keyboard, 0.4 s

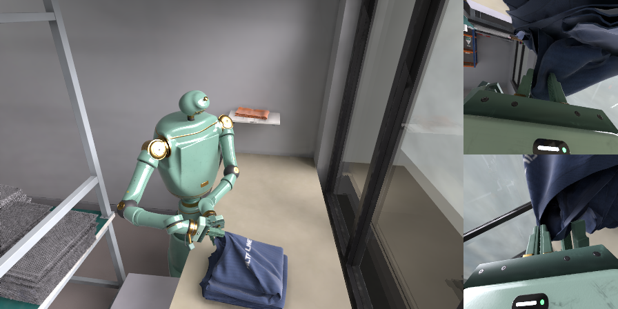R -40 868 900, 91 38 15, -40 92 8, 2. L -55 922 910, 34 21 -92, 94 -1 34, 30. Base. Camera 1877, 0 47 88, 100 -1 0

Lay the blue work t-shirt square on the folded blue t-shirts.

L> a1 r1 x10
